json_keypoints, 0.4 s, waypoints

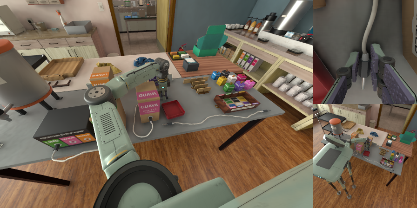R 740 -259 820, -4 -11 -99, 94 -33 0, 17. Base. Camera 231 -26 1347, 64 -22 -74, -32 -95 0
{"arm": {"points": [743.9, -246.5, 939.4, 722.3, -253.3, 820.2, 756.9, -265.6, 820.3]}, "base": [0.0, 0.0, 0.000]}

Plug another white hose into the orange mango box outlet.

{"arm": {"points": [743.4, -246.5, 947.4, 729.6, -256.0, 828.2, 748.4, -262.7, 828.2]}}
